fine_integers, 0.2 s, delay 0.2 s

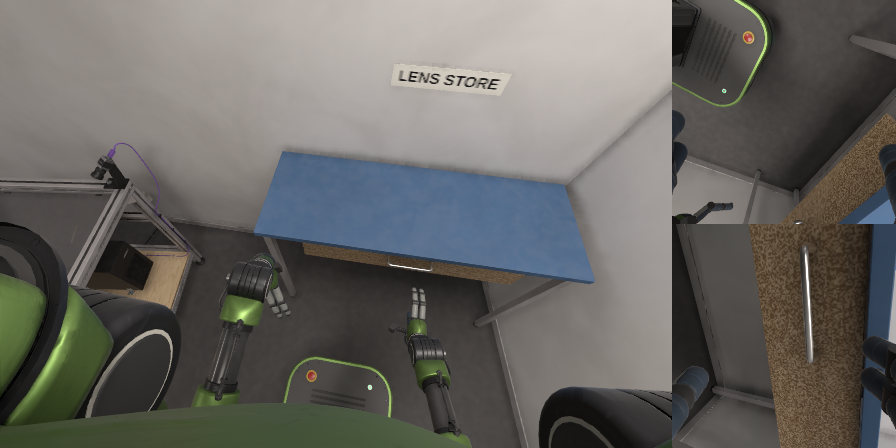R 397 -202 772, 90 0 -43, 43 0 90, 104, tips 0 -61 146, 12 60 147, -12 60 147. L 326 214 948, 0 -14 -99, 90 42 -6, 126, tips 0 75 145, 12 -74 147, -12 -74 147. Base. Camera 97 11 1730, 51 9 -86, 17 -99 0
39727,-20162,77234,15278,15286,9714,10404,0,-6117,14584,1151,6000,14686,-1152,5995,14699,32601,21436,94757,16356,25847,-1798,12610,0,7513,14549,1152,-7381,14685,-1151,-7394,14669,0,0,0

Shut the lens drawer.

36325,-21051,78767,15781,15793,9274,12164,0,-6946,14582,1152,6912,14689,-1151,6906,14703,32589,21436,94764,16355,25843,-1792,12610,0,7506,14555,1151,-7313,14698,-1152,-7319,14682,14,3,0
